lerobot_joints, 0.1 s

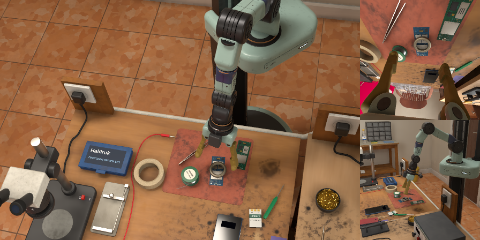R joints 57 50 116 -2 -5 1, 245 -283 84, 18 -27 -94, 83 55 0, 94. Torso joints 742. Camera 825 -605 1403, -48 20 -85, 53 84 -10
{"j1.pos": 56.9, "j2.pos": 50.2, "j3.pos": 115.7, "j4.pos": -1.9, "j5.pos": -5.1, "j6.pos": 1.5, "grip.pos": 94, "t1.pos": 742.5}

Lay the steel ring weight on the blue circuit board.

{"j1.pos": 56.9, "j2.pos": 41.5, "j3.pos": 119.6, "j4.pos": -2.9, "j5.pos": -0.1, "j6.pos": 2.6, "grip.pos": 100, "t1.pos": 742.4}
